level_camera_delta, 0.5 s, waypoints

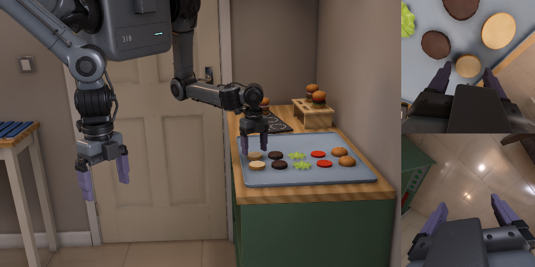R -243 414 865, 0 100 0, -64 0 -77, 94. L 166 559 1412, 0 100 0, -91 0 -42, 69. Base. Camera 1460, -2 33 95, 100 6 0

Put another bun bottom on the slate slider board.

R500500500 L501522501500501500496 B500500500
